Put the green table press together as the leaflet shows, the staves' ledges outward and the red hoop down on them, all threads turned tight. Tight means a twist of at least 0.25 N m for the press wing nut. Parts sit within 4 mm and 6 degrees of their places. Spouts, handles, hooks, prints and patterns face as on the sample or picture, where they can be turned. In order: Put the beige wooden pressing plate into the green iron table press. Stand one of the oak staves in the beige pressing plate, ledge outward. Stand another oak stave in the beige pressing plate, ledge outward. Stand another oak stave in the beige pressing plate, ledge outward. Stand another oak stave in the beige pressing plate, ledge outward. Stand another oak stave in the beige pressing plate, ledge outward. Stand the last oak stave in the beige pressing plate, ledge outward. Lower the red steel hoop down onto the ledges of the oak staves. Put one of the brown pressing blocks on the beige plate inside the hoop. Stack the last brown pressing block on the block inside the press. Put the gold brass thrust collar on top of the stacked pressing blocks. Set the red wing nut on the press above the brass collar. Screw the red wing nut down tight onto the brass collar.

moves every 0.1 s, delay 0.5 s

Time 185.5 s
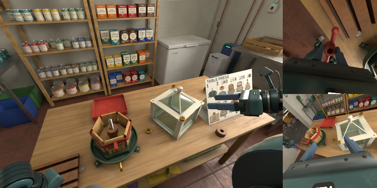C538 R566576335431549553569522569087e595604257 L425637274500600500547500588035e374575219 E480538

R536547513491517492497e495503498
R536547514491517492500
R536547514492517493500
R535546513492517493500
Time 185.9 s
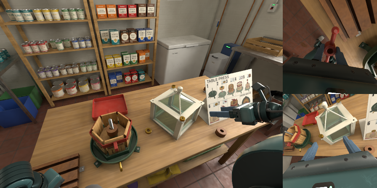C538 R581596341451563560585522547083e593605249 L425637274500600500547500588035e374575219 E480538

R535546512492517493500
R535544513492516493500e496502515
R533543512492516493500e495502519
R527535510493513494500e496502517
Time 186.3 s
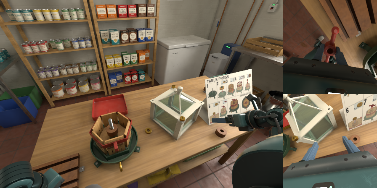C538 R596616347473574561596516523080e591606248 L425637274500600500547500588035e374575219 E480538

R521526508495510495497
R514517506497507497497
R508511503498504498500
R504505501499502499500
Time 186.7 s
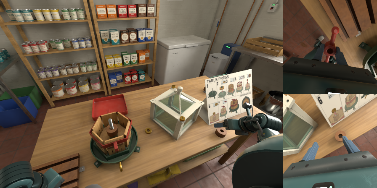C538 R611635353495583556600507498080e590607252 L425637274500600500547500588035e374575220 E480538

R502502501
R501501501500501500500
hold
hold
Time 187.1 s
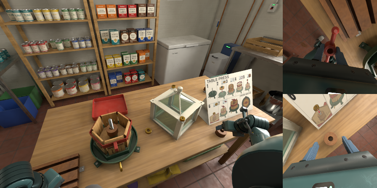C538 R619646355507587550599501485077e589607258 L425637274500600500547500588035e374575219 E480538

hold
R499506504
R499512508500500500494
R499517510
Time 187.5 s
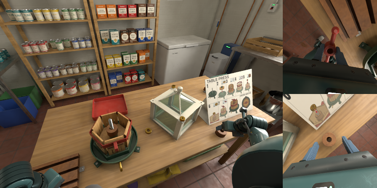C538 R619647356508587549599500483077e589607259 L425637274500600500547500588035e374575219 E480538

R500519509501500500494
R500519506
R500516504500500500500
R500509502
hold
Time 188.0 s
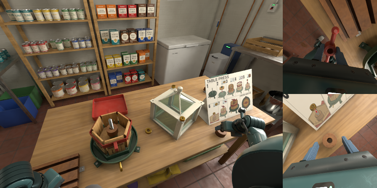C538 R619649357508587549599500483072e589607260 L425637274500600500547500588035e374575220 E480538

hold
R500500500500500500476
hold
hold
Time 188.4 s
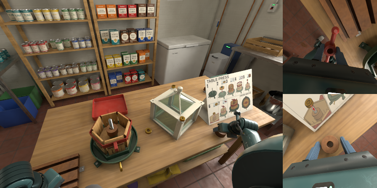C538 R619657360508587549599500483066e588607263 L425637274500600500547500588035e374575219 E480538

hold
hold
hold
hold
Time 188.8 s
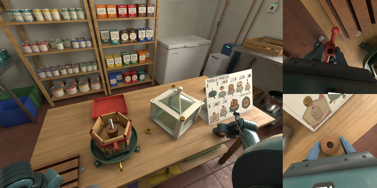C538 R619658361508587549599500483063e588607263 L425637274500600500547500588035e374575220 E480538

R500492500
R500483500
R499469500500498500500e505497499
R497458499500496500500e508496499
R494450499500494500500e511493500
R490448499500493500500
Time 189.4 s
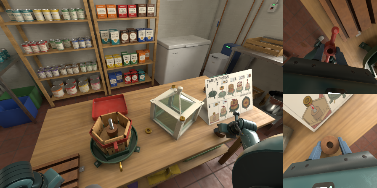C538 R619658361508587549599500483053e588607264 L425637274500600500547500588035e374575219 E480538

R485448499500492500500
R480449498500491500500
R475451497500491501500e509493508
R470453496500491501500e506494510
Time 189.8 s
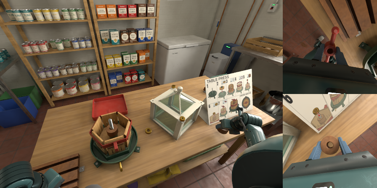C538 R619646360507587550599500486053e590606263 L425637274500600500547500588035e374575219 E480538

R465457496500490500500e507493510
R461461496500490500500e515486508
R456466496500490500500e516485508
R453470495500491501500e518482508
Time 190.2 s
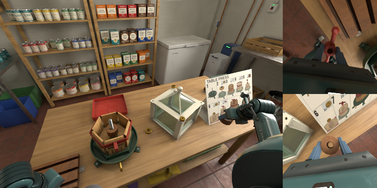C538 R612624360502587550600500497053e595603263 L425638274500600500547500588035e374575219 E480538

R450475494500491501500e514483511
R448479494500491500500e515480512
R446483494500491500500e510483517
R445486494500491501500e509481520
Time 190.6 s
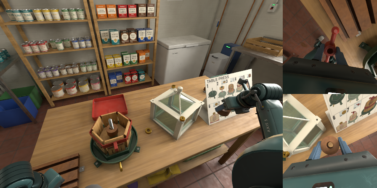C538 R598606358495587550599499511053e599599267 L425637274500600500547500588035e374575219 E480538

R444489494500491501500e507481523
R445492494501492501500
R444495493501492501500
R442497493500492501500
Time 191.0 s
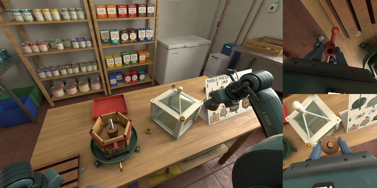C538 R577595355489587548597499524053e606591271 L425637274500600500547500588035e374575220 E480538

R442498494500493501500e479496535
R443499494500493501500e474499534
R444499493500493501500e472498533
R443500493500492501500e469496533
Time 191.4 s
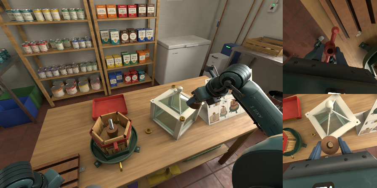C538 R555591352483587547593499535053e608584281 L425637274500600500547500588035e374575220 E480538

R443501493500492501500e465497531
R443501493500493501500e462498528
R443501493501493501500e460497525
R444501492501492500500e461492524
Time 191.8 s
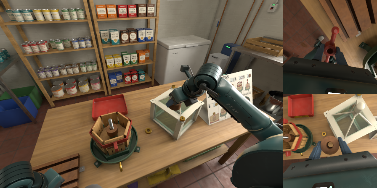C538 R531590348478587544589500545053e600583295 L425637274500600500547500588035e374575219 E480538

R444503492500492500500e460493521
R445503492500493501500
R445505492500493501500
R447506492500493501500
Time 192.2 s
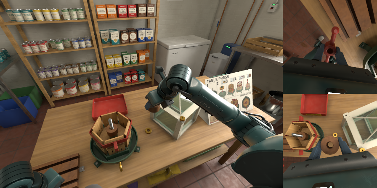C538 R507590345473587541584500554053e585582308 L425637274500600500547500588035e374575219 E480538

R454508493500493500500
R465508495500494500500
R480507497
R491504499
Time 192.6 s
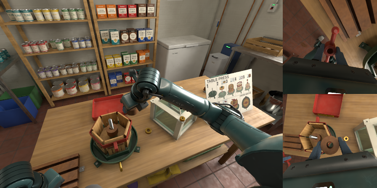C538 R484592342469587539578500563053e567579317 L425637274500600500547500588035e374575219 E480538

R497502499
hold
R500500500500499500500
R500500500
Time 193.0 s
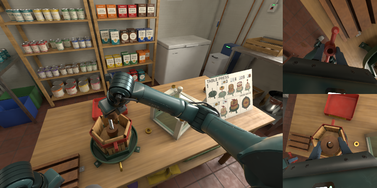C538 R465595339465587536571500570053e551580319 L425637274500600500547500588035e374575220 E480538

hold
hold
R499505500
R499510501499500500500
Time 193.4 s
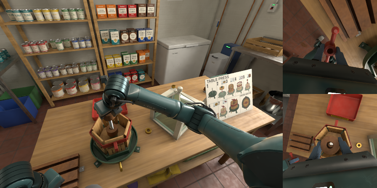C538 R462596339465587535571500571053e549580319 L425637274500600500547500588035e374575219 E480538

R499512501
R500512501
R500512500
R500514500
R500520500
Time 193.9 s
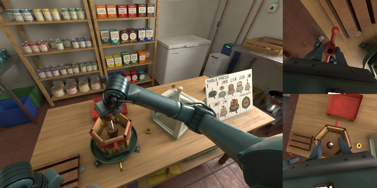C538 R462597339464587535570500571053e550581318 L425637274500600500547500588035e374575219 E480538

R500526500
R500526500
R500522500
R501517500
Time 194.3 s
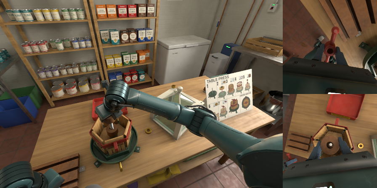C538 R462602339464587534570501571053e551582317 L425637274500600500547500588035e374575219 E480538

R501512500
R500507500
R500502500
hold
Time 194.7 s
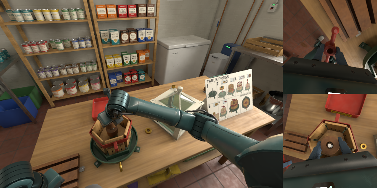C538 R461612339464587534570501571053e552586315 L425637274500600500547500588035e374575219 E480538

hold
R500502500500500500517
hold
hold
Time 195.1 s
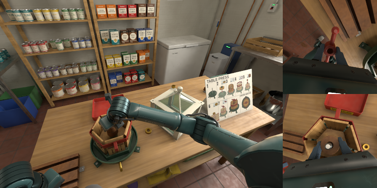C538 R461617339464587534570501571053e553588313 L425637274500600500547500588035e374575220 E480538

hold
hold
hold
R503493498
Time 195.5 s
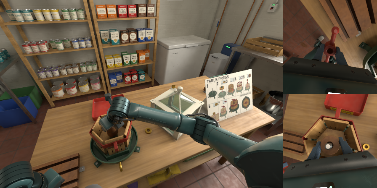C538 R462617339464587534570501571062e554588313 L425637274500600500547500588035e374575220 E480538

R506485495500500500504
R510475491
R514470489
R522476492500502500497
R532487496500505500495
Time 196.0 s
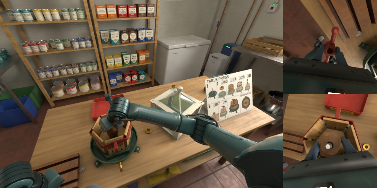C538 R462617339464587534570501571070e554588313 L425637274500600500547500588035e374575219 E480538

R543496499499507500500
R551500499499508500500
R554501499499508499500
R554502500500508499497
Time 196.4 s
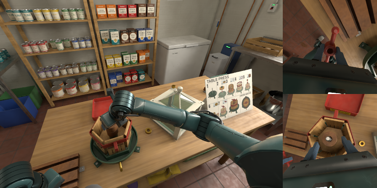C538 R467607335464587534570501571074e556586315 L425637274500600500547500588035e374575220 E480538

R553507503500510499500
R550514506499511499500
R541525513499512499500
R531536519499513499500
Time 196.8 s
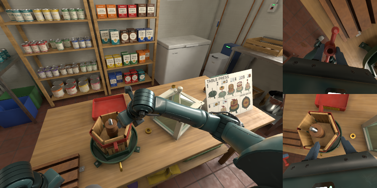C538 R485605334468587537577502564069e570585313 L425637274500600500547500588035e374575219 E480538

R519543523499513499500
R510546525499512499500
R503547525500511499500
R498547525500510499500
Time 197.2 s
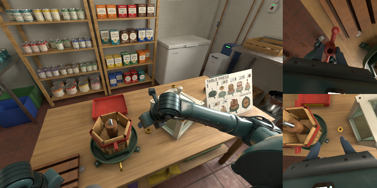C538 R507609336474588540585501552066e590581305 L425637274500600500547500588035e374575219 E480538

R494545524500509500500
R493542522499509500500
R493534518500507500500
R493525514500505500500
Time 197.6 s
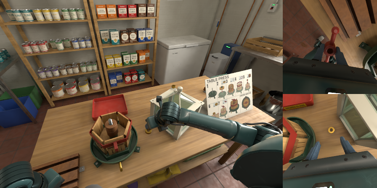C538 R514627346483589543594501535066e595584299 L425637274500600500547500588035e374575219 E480538

R495517510500503500500
R496511506500502500500
R498507503
R499503502
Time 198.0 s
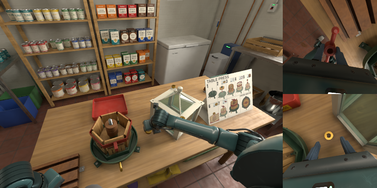C538 R512646356490589544597500523066e586591299 L425637274500600500547500588035e374575219 E480538

R500501501
hold
hold
R499504501
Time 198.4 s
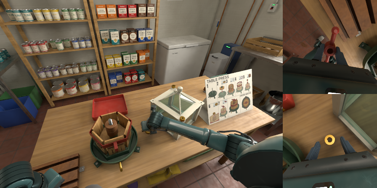C538 R510652360491589544598500518066e580595299 L425637274500600500547500588035e374575219 E480538

R498508503500501500491
R498513504
R499514504500500500492
R500513503
R499510502
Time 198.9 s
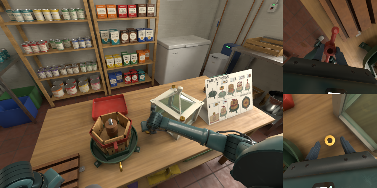C538 R510653360491589545598500518066e579595299 L425637274500600500547500588035e374575219 E480538

R499506501
hold
R501501500500500500476
hold
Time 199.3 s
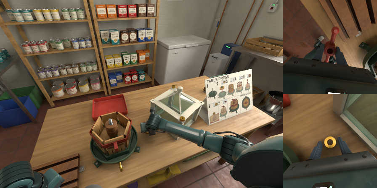C538 R509658362492589545598500518052e577596299 L425637274500600500547500588035e374575219 E480538

hold
hold
hold
hold
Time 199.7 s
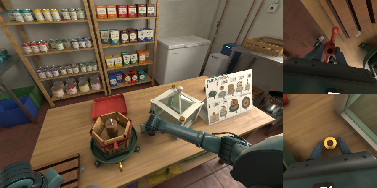C538 R509660362491589545598501518048e576597299 L425637274500600500547500588035e374575220 E480538

R501493501
R501483500
R502468494500498500500
R504458486500495500500
R507452480500494500500
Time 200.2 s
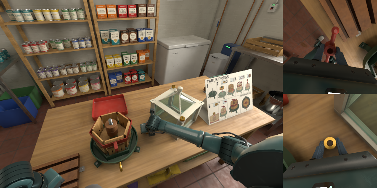C538 R509660362491589545598501518038e576597299 L425637274500600500547500588035e374575220 E480538

R507450477500493500500
R505449476500492500500
R503448476500491500500
R500447475500490500500
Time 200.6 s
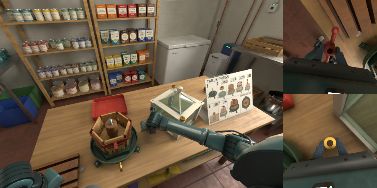C538 R510651360491589544598500520038e579595299 L425637274500600500547500588035e374575219 E480538

R495448475500490500500
R487448476500489500500
R478452478499489500500
R466460483499488500500
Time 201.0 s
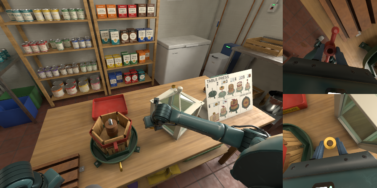C538 R512631351486589543595500530038e589588300 L425637274500600500547500588035e374575219 E480538

R455470489500489500500
R446483495500490500500e451495527
R442493500500491500500e451491525
R441498503500492501500e451493518
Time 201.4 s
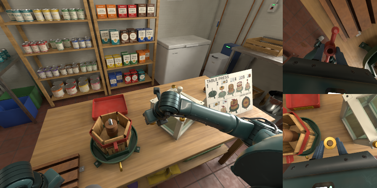C538 R509609341480589541590500544038e592582303 L425637274500600500547500588035e374575220 E480538

R443499502500492501500
R451499501500493501500
R461500501500495501500
R476500500500497501500
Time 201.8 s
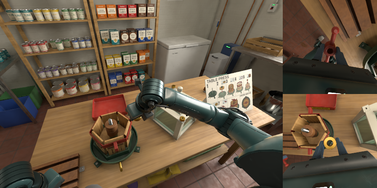C538 R490599337474589537582500557038e575581314 L425637274500600500547500588035e374575220 E480538

R488499500
R496500500
R499500500500500500500
hold
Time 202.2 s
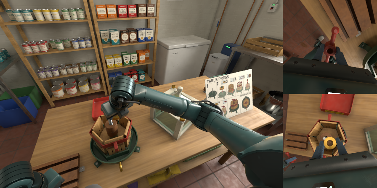C538 R468598338471589534575500566038e555578320 L425637274500600500547500588035e374575220 E480538

hold
R499505500
R498511501500500501500
R498513501
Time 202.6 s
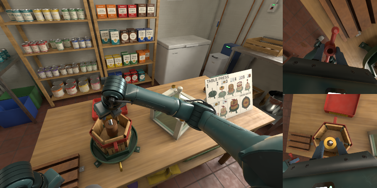C538 R463598338469589534574500567038e549578320 L425637274500600500547500588035e374575220 E480538

R499511501
R500511500
R500512500
R500514500
R499515501
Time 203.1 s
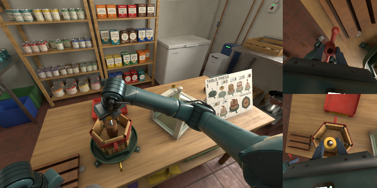C538 R462600338469589533574500567038e549579320 L425637274500600500547500588035e374575219 E480538

R499512500
R499510500
R499506500
hold
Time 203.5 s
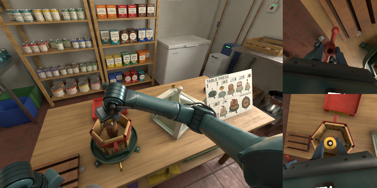C538 R462605338469589534574501567038e550581319 L425637274500600500547500588035e374575220 E480538

hold
R499505500
R499508500
R499509500
